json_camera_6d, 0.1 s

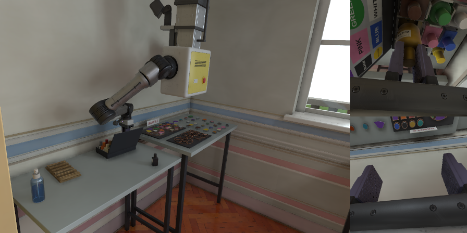R -14 -408 1724, -7 96 26, -52 19 -84, 94. L -331 113 1472, -7 96 26, -77 -22 60, 17. Base. Camera 1476, 7 -96 -26
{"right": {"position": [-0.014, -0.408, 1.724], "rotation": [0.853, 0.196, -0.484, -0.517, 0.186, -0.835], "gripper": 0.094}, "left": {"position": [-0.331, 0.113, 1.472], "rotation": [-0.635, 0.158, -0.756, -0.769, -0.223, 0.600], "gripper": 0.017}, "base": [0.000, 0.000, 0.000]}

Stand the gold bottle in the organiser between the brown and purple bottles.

{"right": {"position": [-0.013, -0.408, 1.724], "rotation": [0.853, 0.196, -0.484, -0.517, 0.187, -0.835], "gripper": 0.094}, "left": {"position": [-0.333, 0.141, 1.479], "rotation": [-0.636, 0.158, -0.755, -0.768, -0.223, 0.600], "gripper": 0.000}, "base": [0.000, 0.000, 0.000]}
